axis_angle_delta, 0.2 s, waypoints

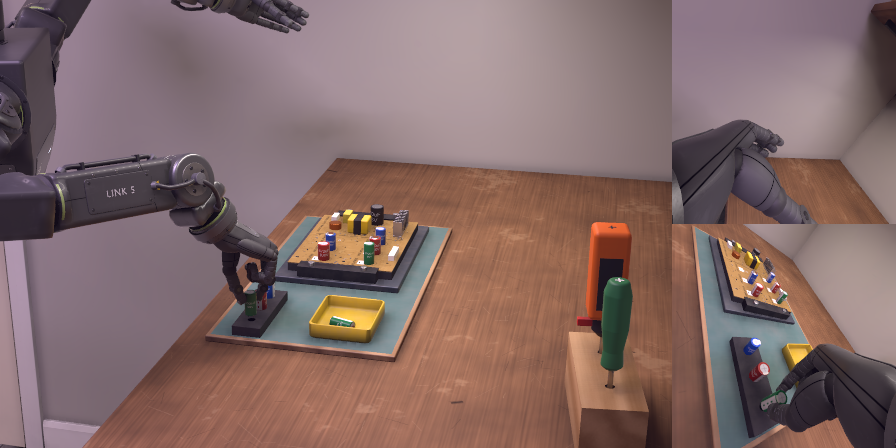R 429 -304 880, 0 0 -100, 94 33 0, 4, tips 13 27 104, 13 50 105, 6 37 57, -8 33 51, -17 33 47. L 528 239 1156, 83 -33 -45, -34 -94 7, 81, tips 13 10 103, 18 -89 104, 3 -89 105, -11 -90 102, -24 -88 86. Camera 402 -1690 1480, 10 94 -34, 99 -10 0

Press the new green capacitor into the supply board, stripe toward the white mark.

right position: 0.6 1.0 3.8; gripper: 0.0; thumb: 0.1 1.3 -0.4; index: 0.2 -1.1 -0.4; middle: 0.0 0.0 -0.3; ring: 0.0 0.0 -0.2; little: 0.0 0.0 -0.1
left position: 0.0 0.0 0.0
